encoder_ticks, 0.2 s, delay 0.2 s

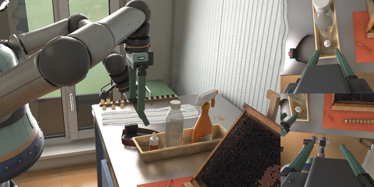R joints 127 37 -105 91 119 -98 52, 437 -184 318, 0 0 -100, 0 -100 0, 80. L joints 109 10 -112 93 83 -68 87, 513 11 157, 43 1 -90, 4 -100 0, 47. Torso joints 379. Camera 234 -959 660, 25 89 -37, 96 -26 0
3491,2473,854,3087,3401,937,2640,80,3291,2167,775,3103,2987,1271,3035,47,379

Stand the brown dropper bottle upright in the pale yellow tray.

done
